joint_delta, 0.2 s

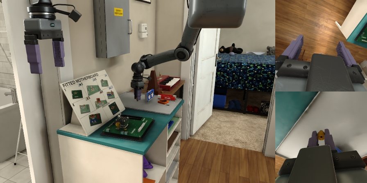R joints 9 27 10 61 -61 -62 -1, 418 -465 847, 1 0 -100, 70 -72 1, 21. L joints 127 63 -133 105 -77 13 128, 450 418 1219, 0 0 -100, 0 -100 0, 94. Torso joints 629. Base. Camera 65 946 1321, 23 -93 -28, -97 -24 0

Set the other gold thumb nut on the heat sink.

R497500486562393479479495 B500500500
